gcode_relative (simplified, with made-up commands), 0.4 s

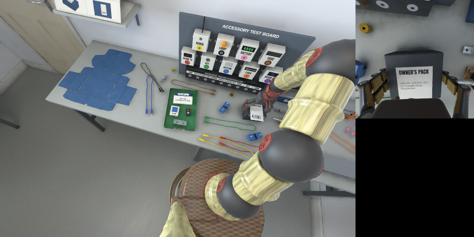R 529 -273 37, 0 0 -100, -11 -99 0, 120. Base. Camera 43 190 908, 42 2 -90, 5 -100 0

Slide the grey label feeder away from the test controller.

G91 G1 X-5.9 Y0.8 Z0.5 A0.0 B0.0 C0.0 S112.0
